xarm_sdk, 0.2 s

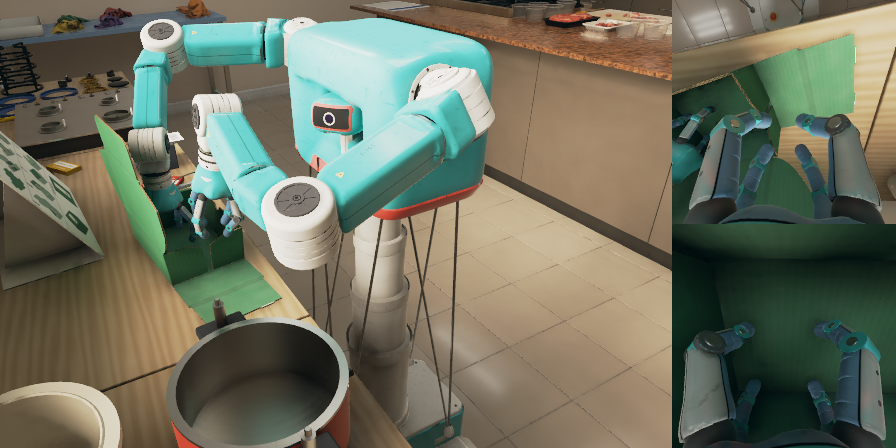R 440 -170 15, 0 0 -100, 59 81 0, 87, tips 0 -49 123, 50 0 123, 0 51 123, -49 0 123. L 382 42 129, 14 -11 -98, -57 81 -17, 40, tips 0 26 123, 27 0 123, 0 -26 123, -27 0 124. Base. Camera 563 896 607, -39 -77 -50, -88 47 -4
right.set_servo_cartesian([439.8, -169.9, 15.0, 180.0, 0.1, 143.8])
right.set_gripper_position(586)
right.move_thumb(0.0, -49.4, 122.9)
right.move_index(50.1, 0.0, 123.0)
right.move_middle(0.0, 50.9, 122.9)
right.move_ring(-49.5, 0.0, 123.2)
left.set_servo_cartesian([382.3, 42.1, 129.2, -170.1, 2.7, -144.5])
left.set_gripper_position(266)
left.move_thumb(0.0, 26.4, 123.0)
left.move_index(27.1, 0.0, 123.1)
left.move_middle(0.0, -26.5, 123.3)
left.move_ring(-27.2, 0.0, 123.7)
base.move(0.0, 0.0, 0.0)

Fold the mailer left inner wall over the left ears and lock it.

right.set_servo_cartesian([438.3, -171.5, 2.3, 180.5, 0.0, 143.7])
right.set_gripper_position(576)
right.move_thumb(0.0, -49.7, 122.9)
right.move_index(46.2, 0.0, 124.2)
right.move_middle(0.0, 49.8, 123.0)
right.move_ring(-47.2, 0.0, 124.5)
left.set_servo_cartesian([381.7, 51.6, 128.6, -169.9, -2.2, -128.0])
left.set_gripper_position(265)
left.move_thumb(0.0, 26.5, 122.8)
left.move_index(27.5, 0.0, 123.2)
left.move_middle(0.0, -27.1, 123.3)
left.move_ring(-27.7, 0.0, 123.3)
